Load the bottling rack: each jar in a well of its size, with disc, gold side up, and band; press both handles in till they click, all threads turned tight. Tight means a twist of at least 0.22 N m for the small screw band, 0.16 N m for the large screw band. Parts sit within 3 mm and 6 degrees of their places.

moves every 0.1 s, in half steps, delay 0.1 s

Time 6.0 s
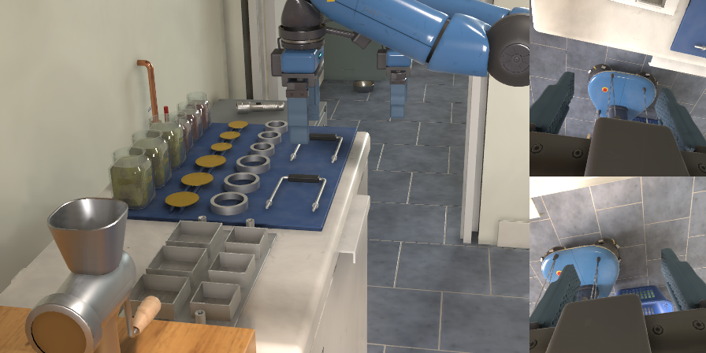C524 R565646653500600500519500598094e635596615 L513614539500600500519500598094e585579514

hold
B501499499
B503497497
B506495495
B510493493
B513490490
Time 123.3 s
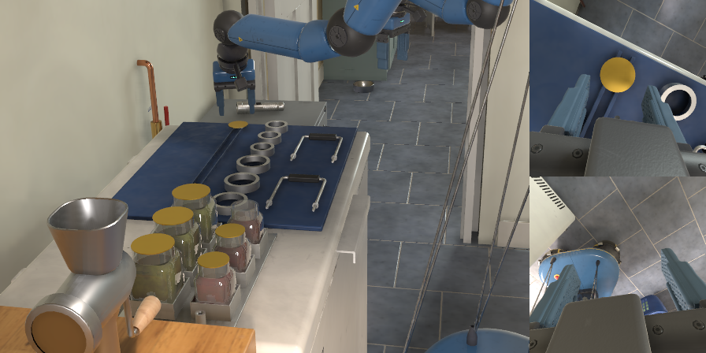C524 R579658781500600500561500580094e624608716 L476662705499594534600500505061e539599635

L499538514
L499528510
L500518506
L500510504
hold
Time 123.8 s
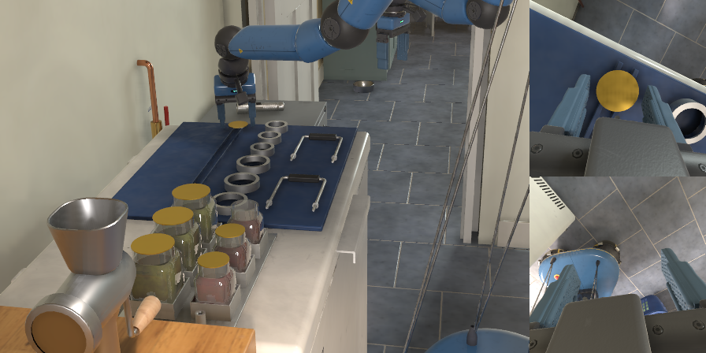C524 R578658781500600500561500580094e624608716 L476671709499594534600500505061e536596638

hold
L500500500500500500482
hold
L500500500
hold
hold
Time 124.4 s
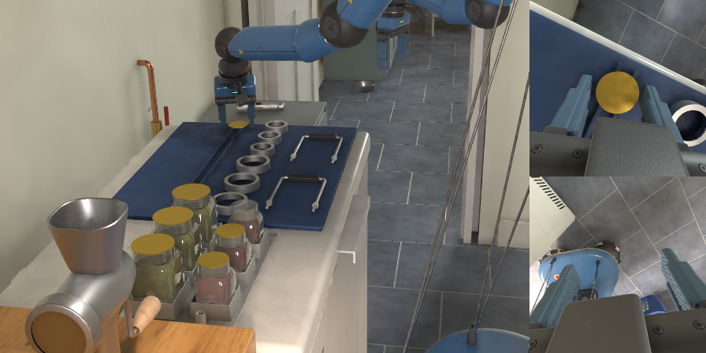C524 R579658781500600500561500580094e624608716 L476671709499594534600500505050e536596639

hold
hold
L500500500500500500495
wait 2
L500484498
L501468488500498500500
L505464454500490498500
L506466420502484496500
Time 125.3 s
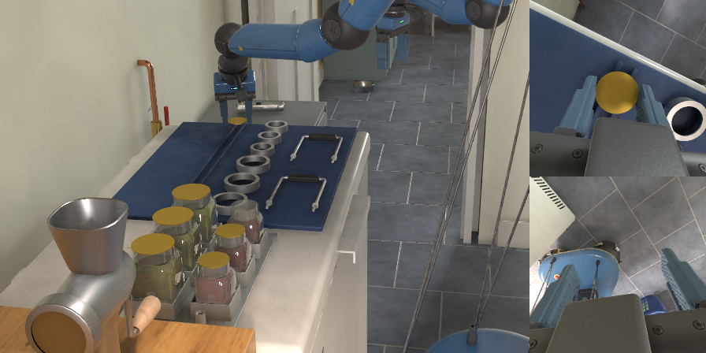C524 R578658781500600500561500580094e624608716 L476668708498594534600500506047e537597637

L508474396502482496500
L509478382500480496500
L509482376500478496500
L509486376500478498500
L509486378498478498500
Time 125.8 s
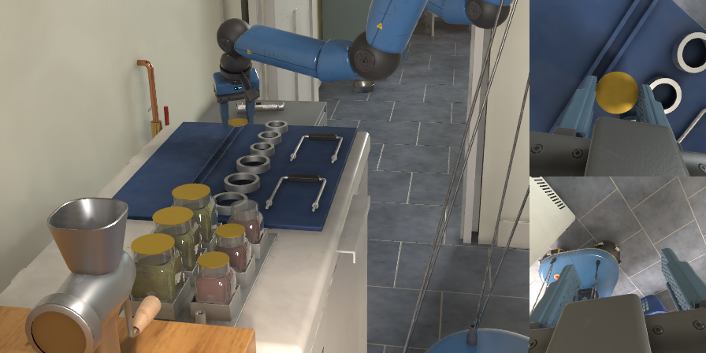C524 R579658781500600500561500580094e624608716 L478660679495594535597497524047e550608619

L509484378498478498500
L509484378498476498500
L511486376498476498500
L509486376498476498500
L509486376498476500500
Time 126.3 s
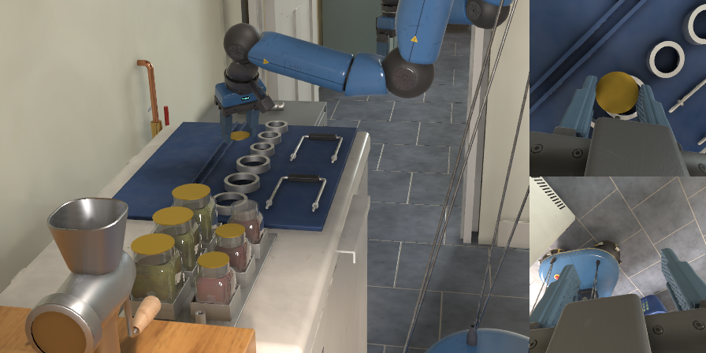C524 R579658781500600500561500580094e624608716 L480656645489594533590495544047e564613607

L509486376498476500500
L509484376498474500500
L509484376498474500500
L509486376498476502500
L509486374496474502500
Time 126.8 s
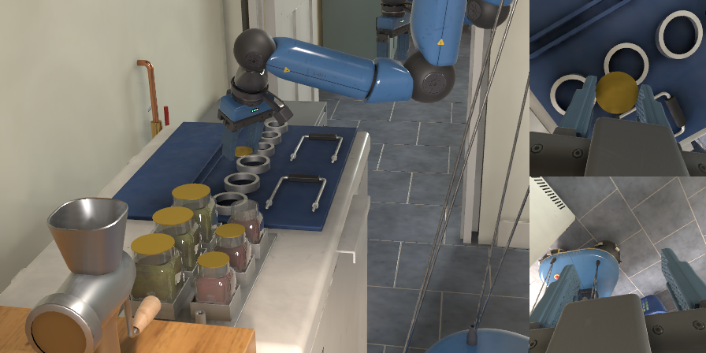C524 R579658781500600500561500580094e624608716 L483651611481594529577496564047e571614603

L509484374496474500500
L509484374496474502500
L509488376498474502500
L509490380498474502500
L508494390496474502500
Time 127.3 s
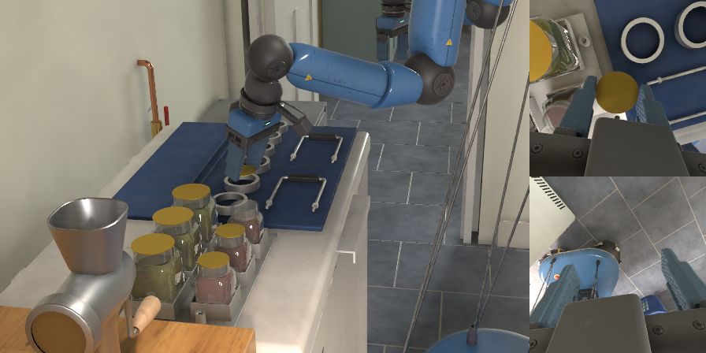C524 R579658781500600500561500580094e624608716 L485647577473594522559498581047e569613600

L507498418496480500500
L503500448498488500500
L501500476
hold
hold
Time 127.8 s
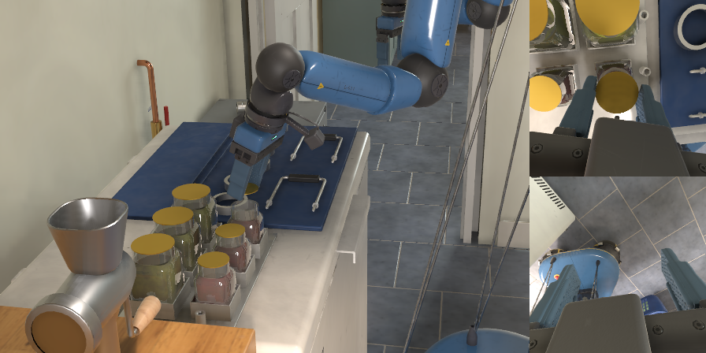C524 R579658781500600500561500580094e624608716 L487647558470594516546500589047e566613595

L500506500
L498514500
L498520500
L500522500
L500518500
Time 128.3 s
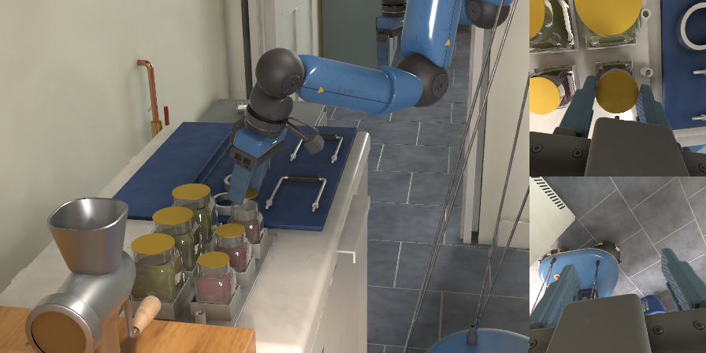C524 R579658781500600500561500580094e624608716 L486649558470594516546500589047e566613595

L500514500
L500512500
L500508500
L502504500
hold
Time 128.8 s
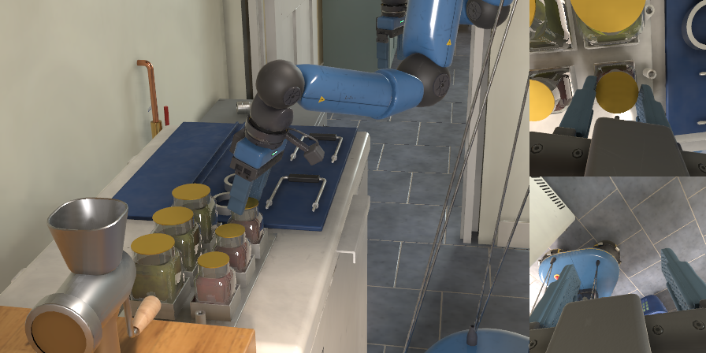C524 R579658781500600500561500580094e624608716 L486653558470594516546500589047e567613596

L500502500
hold
L500502500500500500511
hold
hold
hold
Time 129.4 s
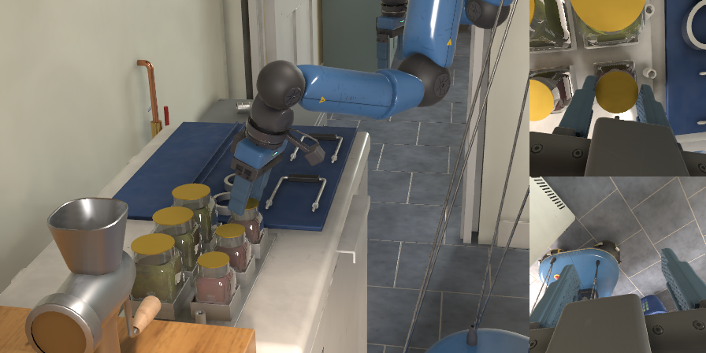C524 R579658781500600500561500580094e624608716 L486654558470594516546500589055e567613596

hold
hold
L506482498
L508468500500494498526
L501470522500470492500
L491480548501444484500
